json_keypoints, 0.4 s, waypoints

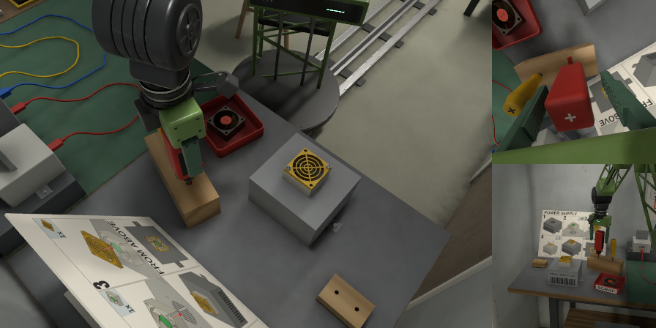R 871 -49 975, -1 2 -100, 71 70 1, 77. Camera 1173 131 1472, -52 -13 -85, -26 96 1
{"arm": {"points": [872.2, -50.5, 1094.5, 837.1, -82.5, 974.2, 905.6, -14.6, 974.9]}}

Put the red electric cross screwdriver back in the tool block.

{"arm": {"points": [867.5, -51.2, 1174.3, 832.1, -83.7, 1054.2, 900.6, -15.7, 1054.4]}}
